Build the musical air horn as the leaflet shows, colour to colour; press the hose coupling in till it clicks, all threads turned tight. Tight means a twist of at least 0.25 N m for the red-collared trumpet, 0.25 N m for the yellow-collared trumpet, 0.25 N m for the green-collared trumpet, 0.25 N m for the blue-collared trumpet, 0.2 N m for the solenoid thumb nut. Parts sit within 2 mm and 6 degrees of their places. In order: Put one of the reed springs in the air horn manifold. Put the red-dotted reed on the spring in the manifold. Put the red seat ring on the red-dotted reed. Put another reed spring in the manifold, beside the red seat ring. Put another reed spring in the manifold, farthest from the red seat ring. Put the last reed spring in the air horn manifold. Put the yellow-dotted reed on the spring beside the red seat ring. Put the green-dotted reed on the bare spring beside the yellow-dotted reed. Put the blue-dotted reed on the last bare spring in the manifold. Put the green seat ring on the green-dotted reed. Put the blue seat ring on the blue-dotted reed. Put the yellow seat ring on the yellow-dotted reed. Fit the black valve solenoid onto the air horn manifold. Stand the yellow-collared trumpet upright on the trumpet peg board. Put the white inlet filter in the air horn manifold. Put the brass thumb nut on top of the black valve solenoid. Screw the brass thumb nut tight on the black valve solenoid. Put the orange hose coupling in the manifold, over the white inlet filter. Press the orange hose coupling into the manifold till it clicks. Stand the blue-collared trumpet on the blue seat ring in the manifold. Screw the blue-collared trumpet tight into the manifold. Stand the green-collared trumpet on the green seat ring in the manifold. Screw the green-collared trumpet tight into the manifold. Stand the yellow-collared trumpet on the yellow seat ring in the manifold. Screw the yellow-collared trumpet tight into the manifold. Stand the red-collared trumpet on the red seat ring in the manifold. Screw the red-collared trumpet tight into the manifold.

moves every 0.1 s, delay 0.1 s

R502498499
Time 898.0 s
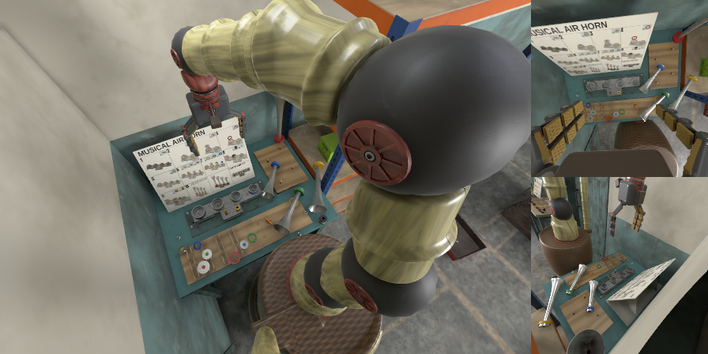C559 R467628357500600500592500539132e529526280

R502500499
R501506499e498508503
R501513499e498515503
R502520499e498521503
R502523500e498522503
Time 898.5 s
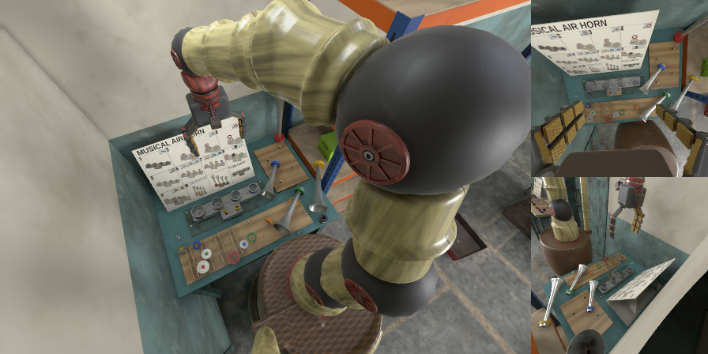C559 R467628357501600500592500539132e529526280

R502525499e497523504
R501522499e498522503
R501520499e498522502
R501519500e498522502
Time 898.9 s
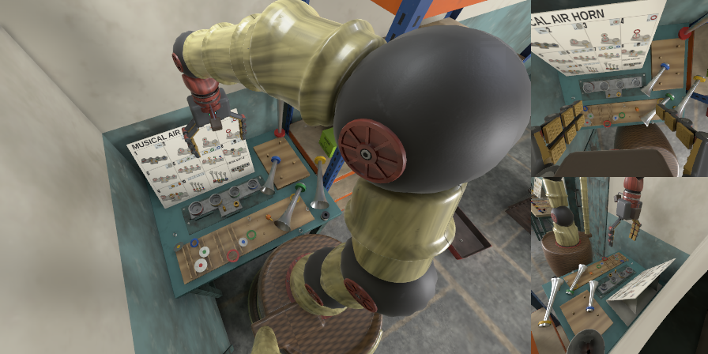C559 R467630357501600499592500539132e528526280

R502519500e498522502
R502519500e498522502
R501520499e498522502
R501519499e498522502
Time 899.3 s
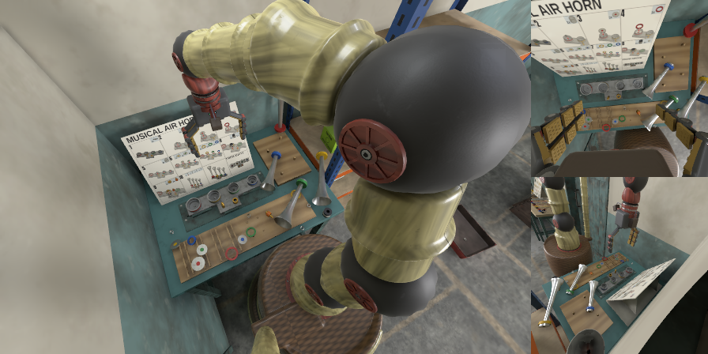C559 R467630357501600500592500539132e528526280

R501519499e498522502
R502520500e498522502
R502518500e499522502
R501513499e499521501
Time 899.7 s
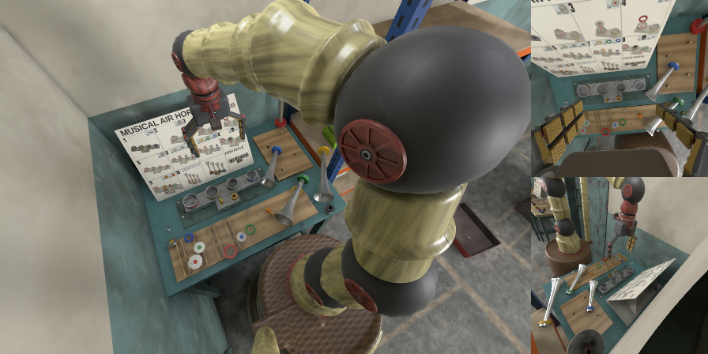C559 R467630357501600500592500539132e528526280

R501505499
hold
hold
hold
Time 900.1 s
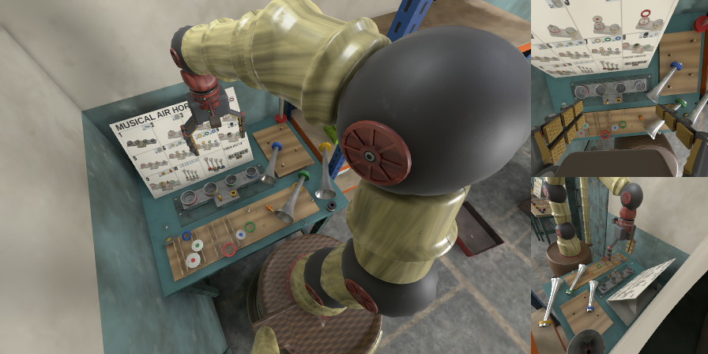C559 R467628357501600500592500539132e529526280

hold
R503502493500499500460
R506506484500499500460
R509510473500498501460
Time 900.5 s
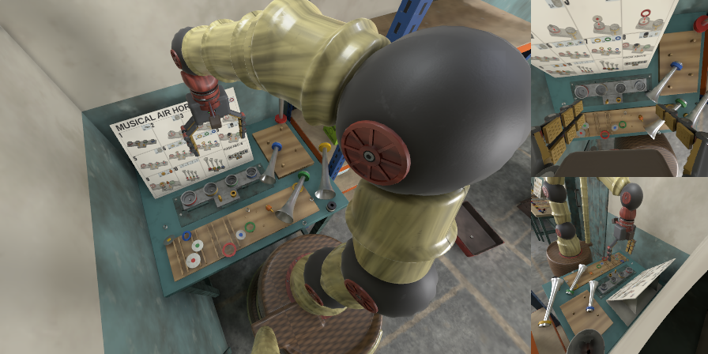C559 R467629356501600500592500539132e529526279

R511513466500497501500
R513515463500496500500
R512515465500496500460
R509511474500497501460
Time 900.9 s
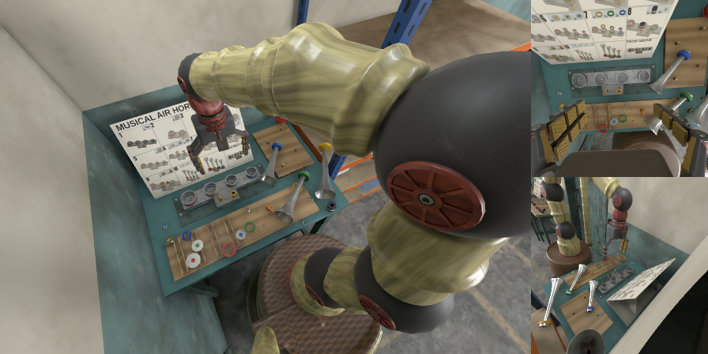C559 R471634344500600500590500543122e535526272

R506507483499499501460
R503502492499500500460
R502500497499500500460
R501499499500500500460
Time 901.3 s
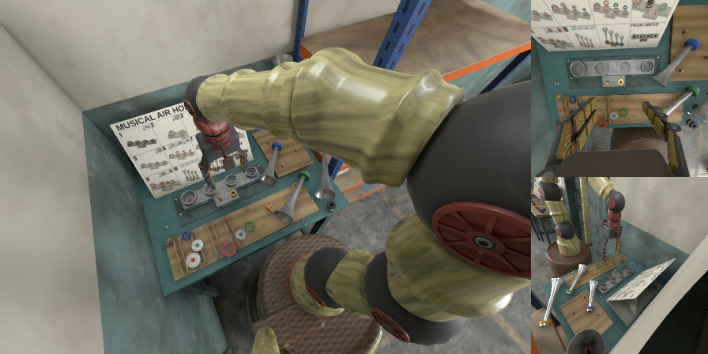C559 R473638336500600500589500545086e539526268

R502499499500500500460
R502498499500500500460
hold
hold
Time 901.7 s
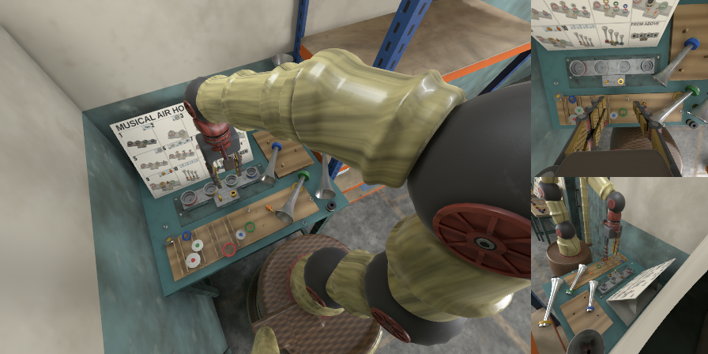C559 R473638336500600500589500545050e539526267

hold
hold
R502497499
hold
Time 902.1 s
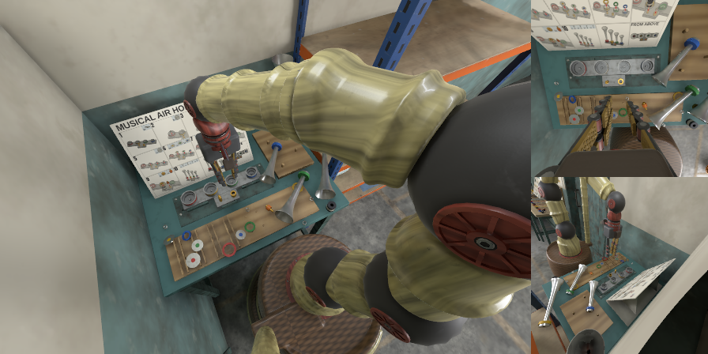C559 R473638336500600500589500545028e539526267

hold
hold
hold
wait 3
R503495498500502500500
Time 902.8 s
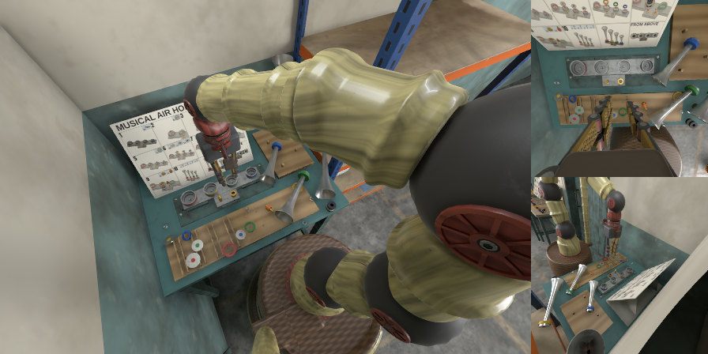C559 R473638336500600500589500545028e539526267

R506494497500505500500
R510510495500510500500
R514532492500515500500
R516546491500518500500
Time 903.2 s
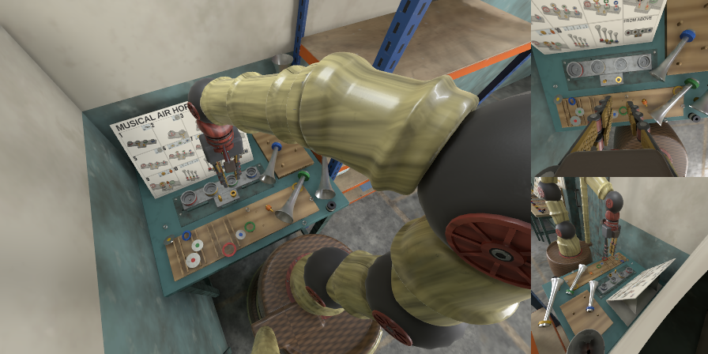C559 R476641334500600500593500536028e540526266

R516548491500518500500
R515547491500518501500
R515545491500517501500
R513538492500514500500
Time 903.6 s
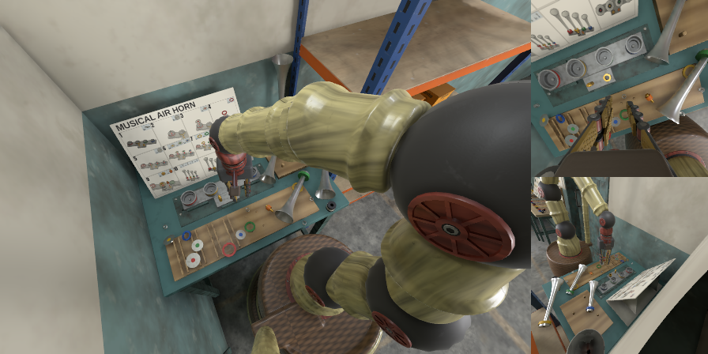C559 R482661331500600499600500510028e537527269

R510531494501510500500
R507523496501507500500
R506519496500505500500
R504515498500503500500
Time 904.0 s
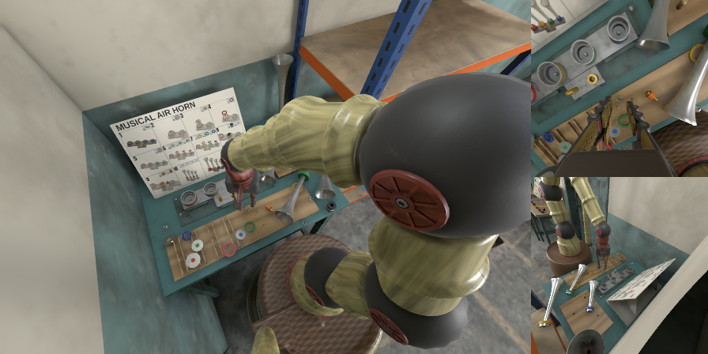C559 R485674329500600500600500496028e533529274

R502513499
R501507499
hold
hold
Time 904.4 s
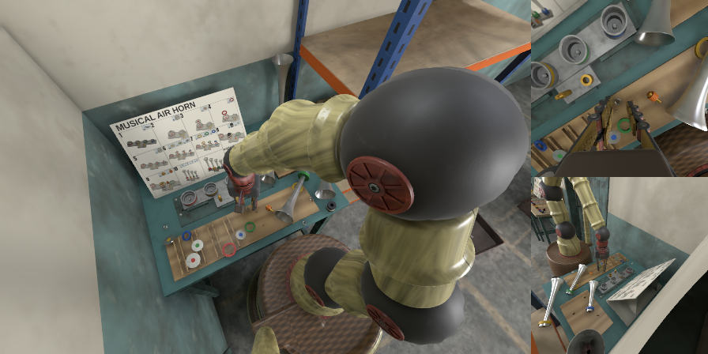C559 R486679328501600500600499494028e530531277

hold
hold
hold
R501499500
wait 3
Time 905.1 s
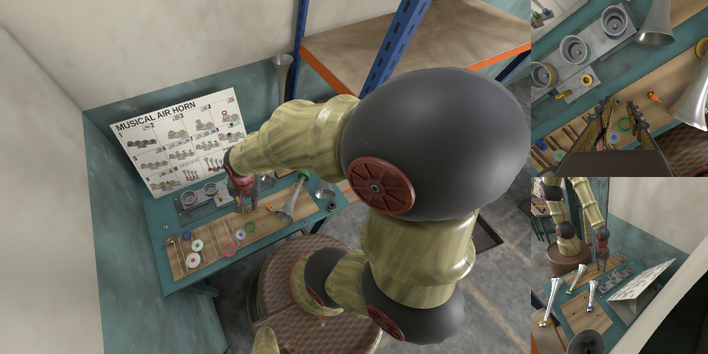C559 R486679328500600500600500494028e530531277

R500504501
R498510501
R499513501
R500511500
R502506499
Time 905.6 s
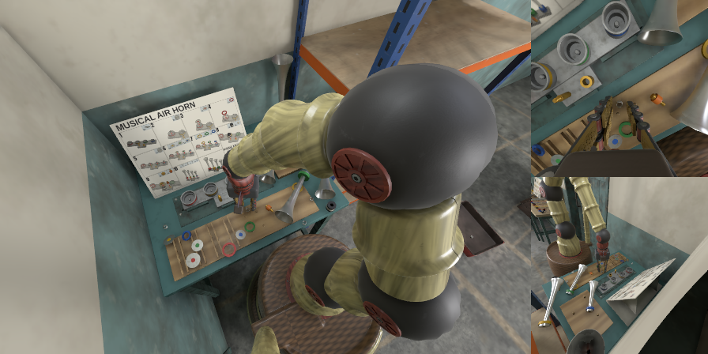C559 R485683329501600500600499494028e527532280

hold
hold
hold
R501499500500500501482
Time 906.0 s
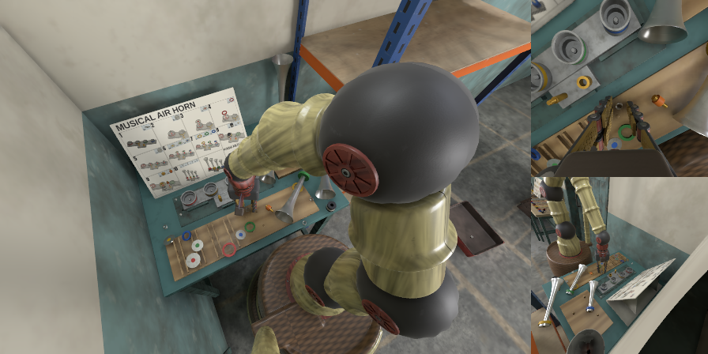C559 R485684329500600500600500494028e527532281

hold
hold
hold
hold
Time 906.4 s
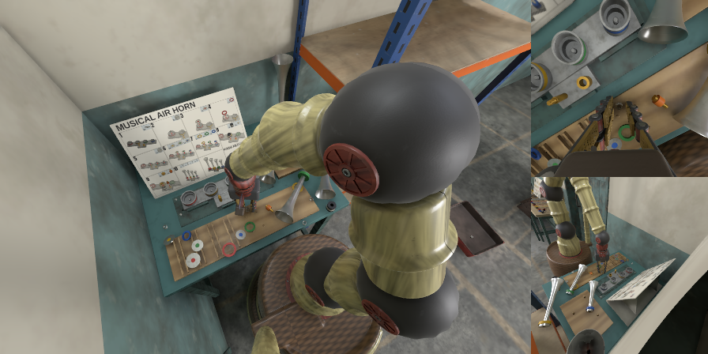C559 R485685329500600500600500494022e527532281

hold
R500497500
R499489499
R496481496
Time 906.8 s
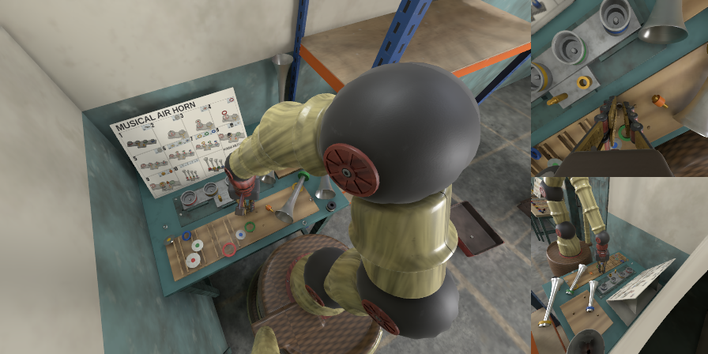C559 R485684329500600500600500494012e527532281

R487480488500498500500
R476483481500496500500
R463486479500495500500
R454488482500494500500
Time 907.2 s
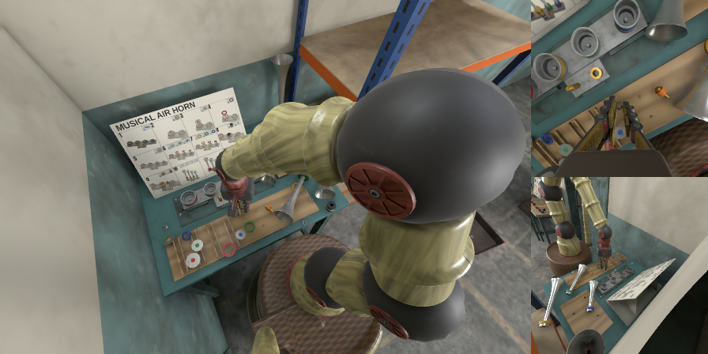C559 R479678325500600500600500497012e529531276

R450491494499493500500
R449492507499492501500
R450493519499493501500
R452493524499493501500
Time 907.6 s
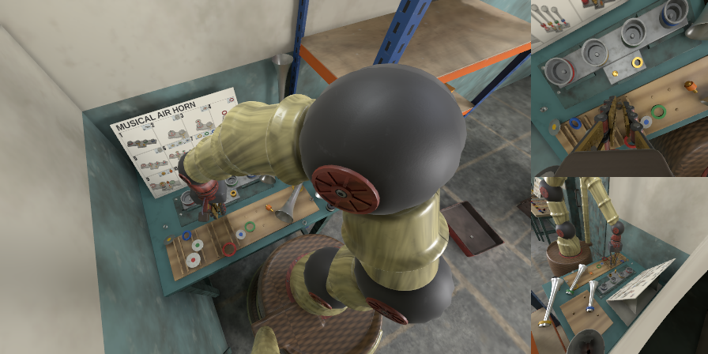C558 R462674321501600501600499505012e520531280

R454494527499494501500
R458495526500494501500
R468497520500495501500
R478499514
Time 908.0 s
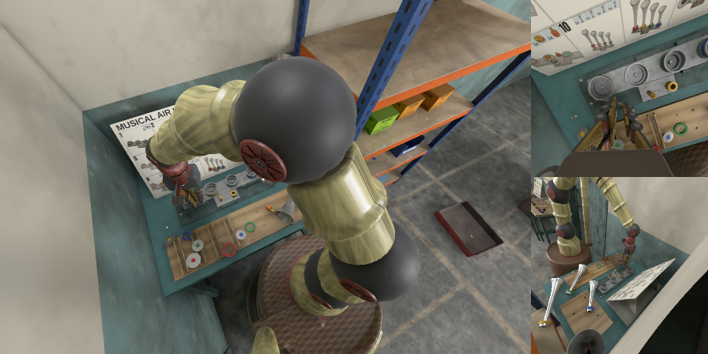C559 R440672332501600500599499516012e507536288

R485500510501498502500
R490502507
R494505503
R498508501
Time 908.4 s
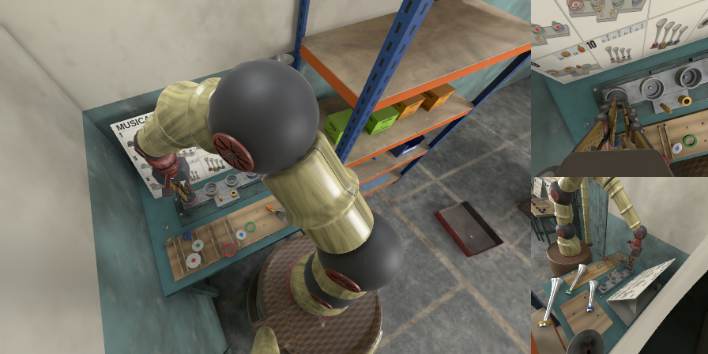C559 R432672337500600500598500519012e501538292

R500505500
R501501500
hold
hold
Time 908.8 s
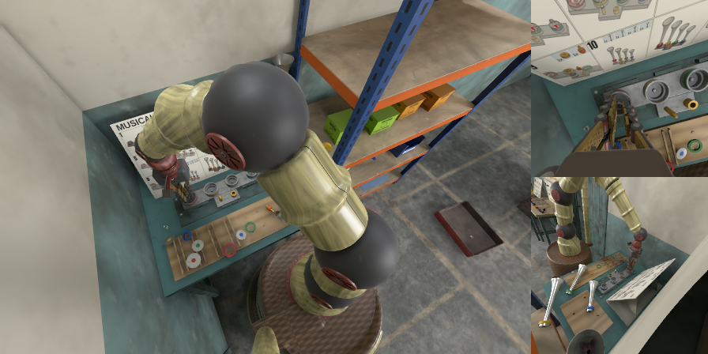C559 R431675338500600500598500519012e500540293

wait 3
R501500500
R501502500
R501502500
hold
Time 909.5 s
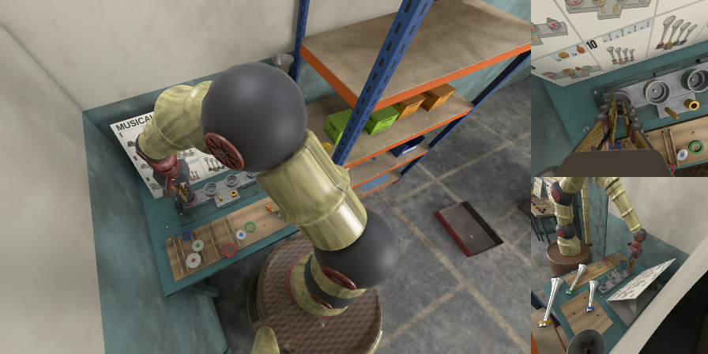C559 R431676338500600500598500519012e499540293

hold
hold
R501498500500499500509
hold
R501498500500500500500
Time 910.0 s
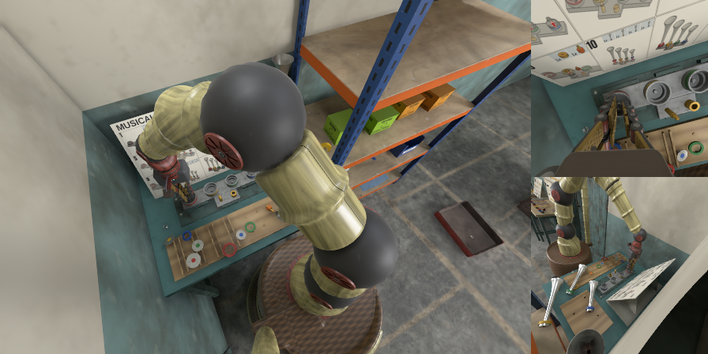C559 R431676338500600500598500520012e499540293

hold
hold
hold
hold
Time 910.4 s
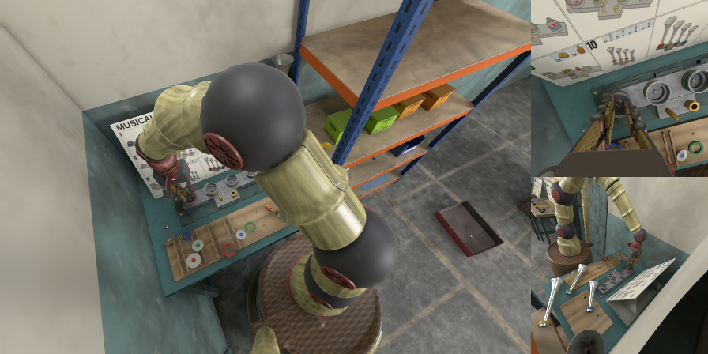C559 R431676338500600500598500520021e499540293

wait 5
R502490496500497500534
R503482492500493500500
R504482481500483501500
R506490471499474502500
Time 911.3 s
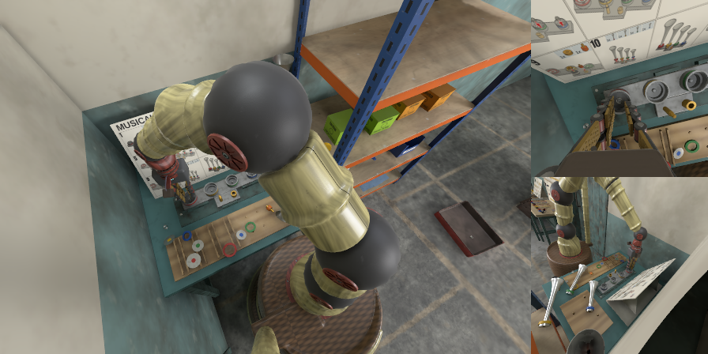C559 R432673336500600500597500524021e501539291

R508496465499468502500
R507498465500467502500
R507500465500467503500
R507501465500468503500
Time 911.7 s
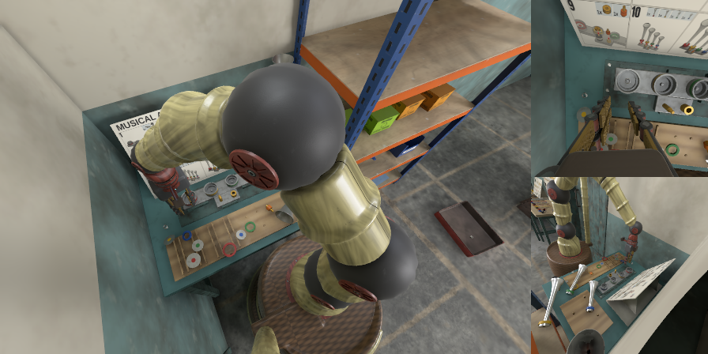C559 R434671324497600499578503562039e507535285

R508501466500468502500
R507500466500468502500
R507501465500468503500
R507501465500468503500
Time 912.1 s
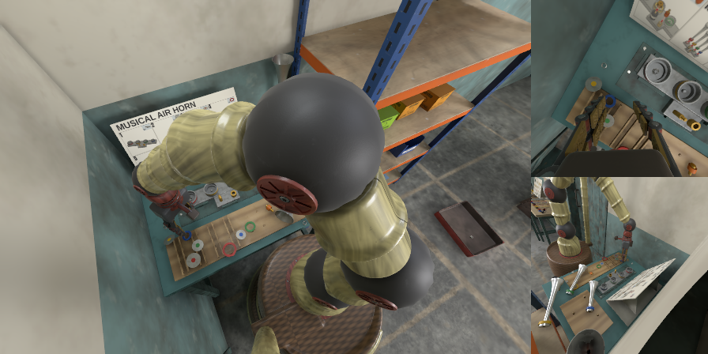C559 R436672310495600498542504591055e512533279

R508501465501467503500
R507500465501468503500
R507501466501469503500
R507503468501470503500
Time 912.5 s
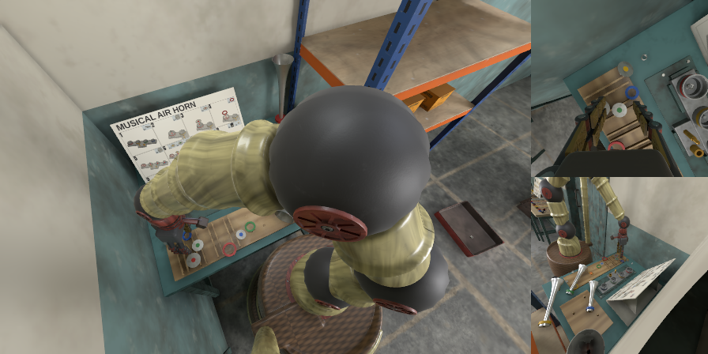C559 R439673295492600497495503600055e517532274

R506505473501475503500
R505506479501481502500
R503508488500489501500
R502510494499495501500
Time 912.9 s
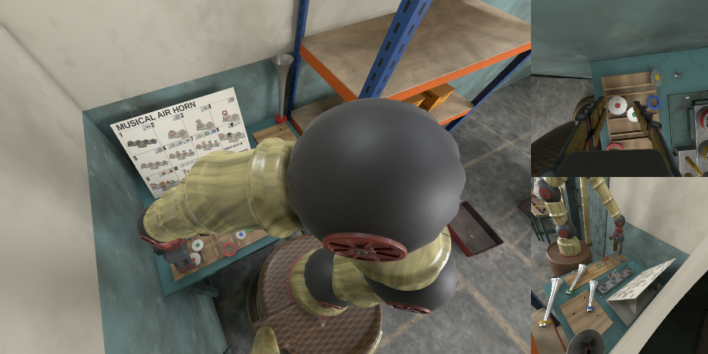C558 R441675284490599496460500592055e519532271

R502507499
R502502500
hold
hold
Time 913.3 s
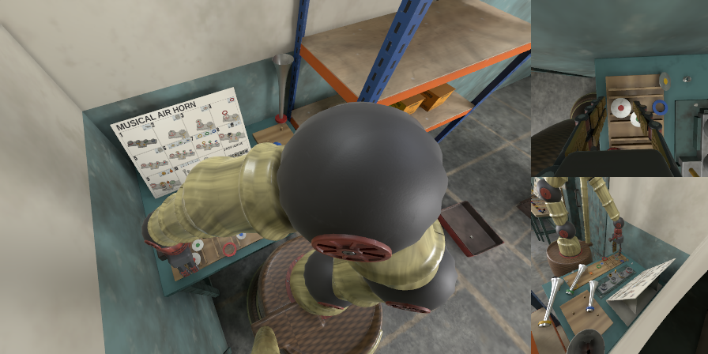C559 R441679283489599494456500590055e518533272

hold
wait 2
R500503500
R500508500500500499500
R500510500
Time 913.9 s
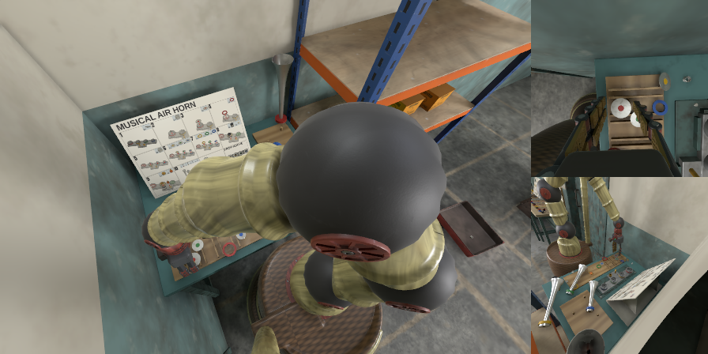C558 R441679283489599494456500590055e517533272

R500509501
R500507500
R501504500501500500500
R501501499
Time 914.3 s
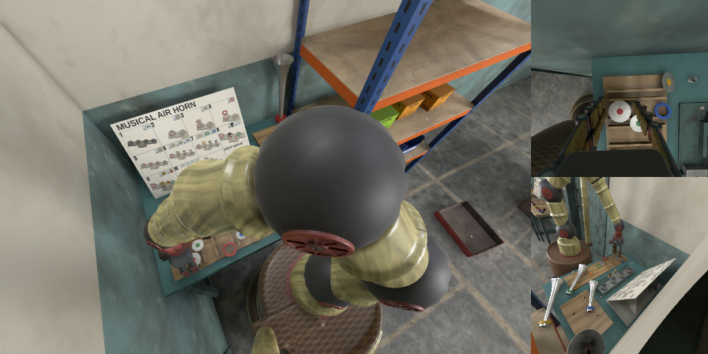C559 R441683283490599494456501590055e513535273

hold
hold
hold
R501500500
R501501500
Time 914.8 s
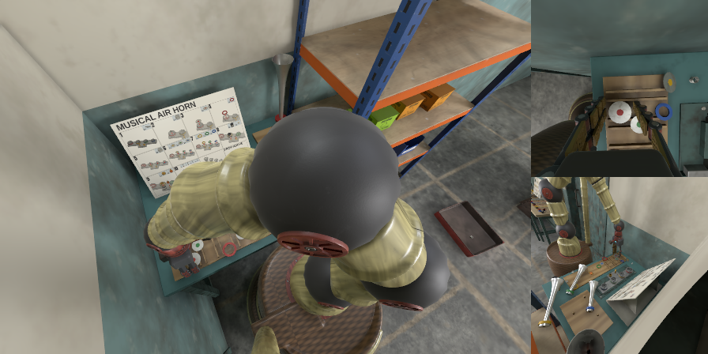C559 R440684283490599495456500590055e512535273

hold
hold
hold
R501499499500500500488
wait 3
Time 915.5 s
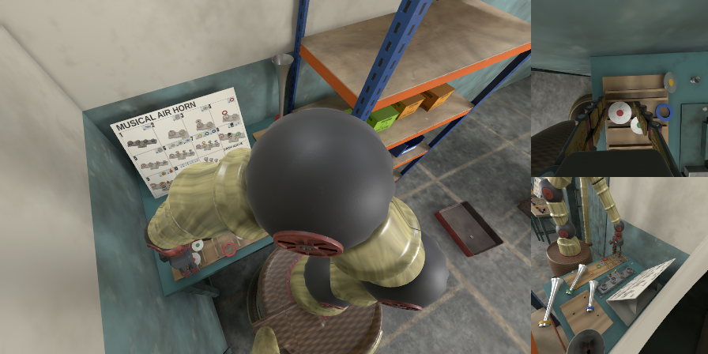C559 R440685283491599495456501590055e512535273

R501499500
hold
hold
hold
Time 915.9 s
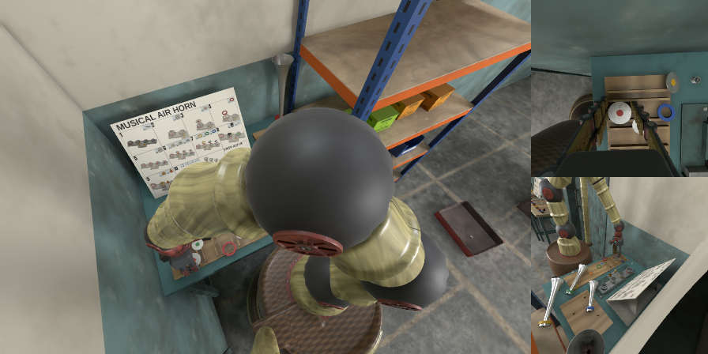C558 R440685283491599495456501590045e511535273

R501497501
R502492501
R502489500
R502488499
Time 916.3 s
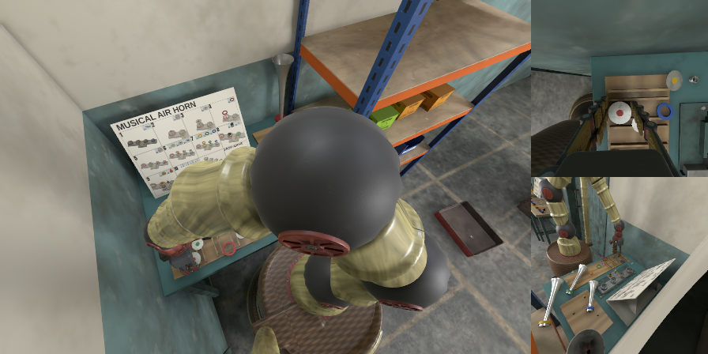C559 R441683283491599495456501590045e513535273

R502491499
hold
hold
hold
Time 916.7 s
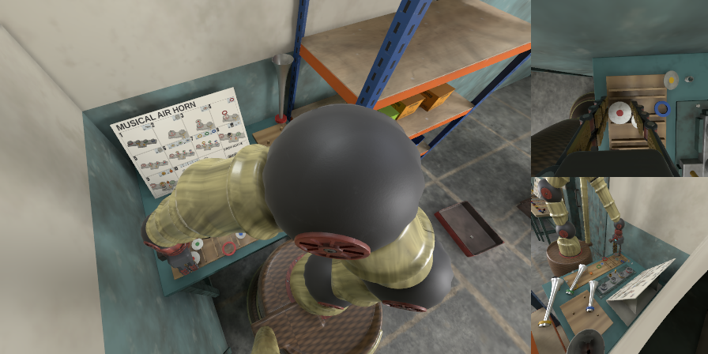C558 R441681283491599495456500590045e515534272

R500492504500503500500
R499485510500507500500
R497484522500514500500
R495488532500521499500
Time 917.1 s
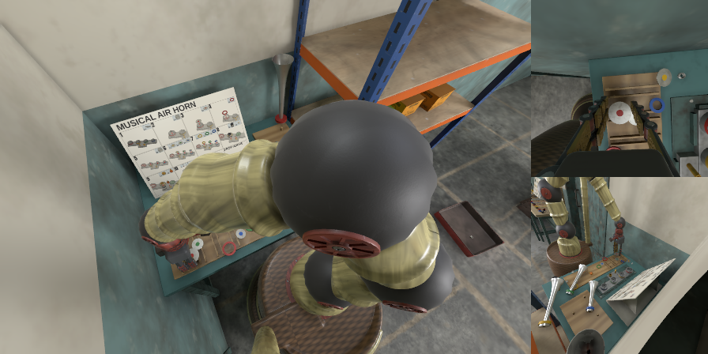C558 R440677286490599495462501592045e517533272

R492492542500527499500
R491492547501531499500
R491493549501533499500
R492492548502533499500
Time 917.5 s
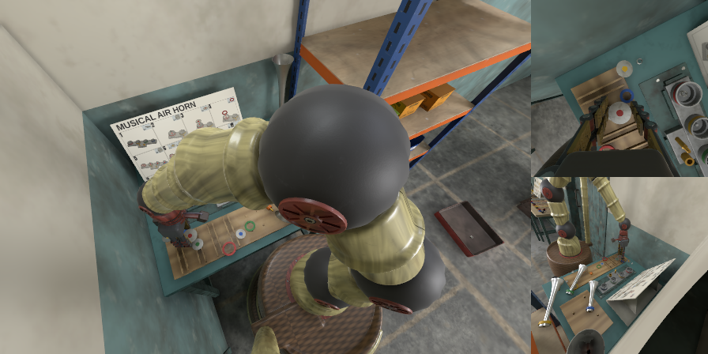C559 R437674304491600499501501600045e514533276

R492493548502533500500
R491492549502532501500
R491493548502531501500
R492495544502530501500
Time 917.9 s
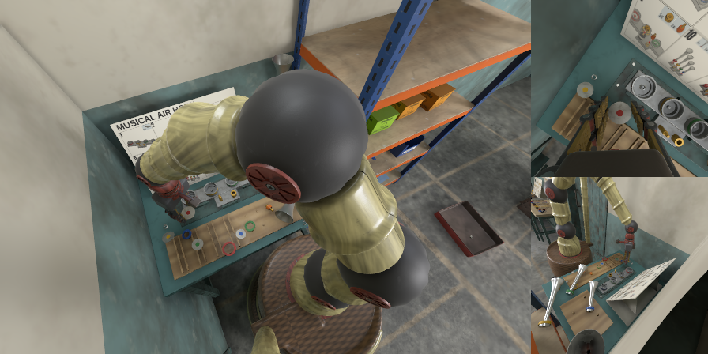C559 R432672324492600504546500589045e509535283

R494497534502524502500
R497498524502516502500
R498500516501511501500
R498502511501508501500
